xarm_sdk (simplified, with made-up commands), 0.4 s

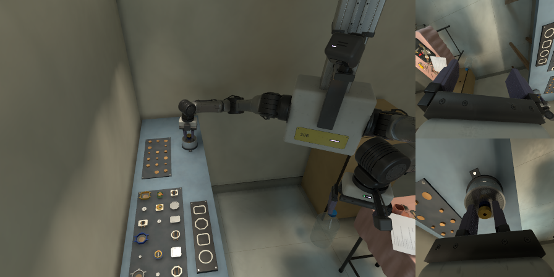R 44 -659 79, 0 0 -100, -29 96 0, 31. L 580 61 386, 0 0 -100, 0 -100 0, 94. Camera 1078 -129 914, -74 -30 -60, -36 93 -1
right.set_servo_cartesian([43.9, -659.0, 79.2, 179.9, -0.1, -163.1])
right.set_gripper_position(278)
left.set_servo_cartesian([579.8, 61.4, 385.8, 180.0, 0.1, 0.1])
left.set_gripper_position(850)

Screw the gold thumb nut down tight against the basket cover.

right.set_servo_cartesian([44.0, -658.9, 79.0, 179.9, -0.2, -113.0])
left.set_servo_cartesian([580.1, 61.6, 386.0, 180.0, 0.0, 0.0])
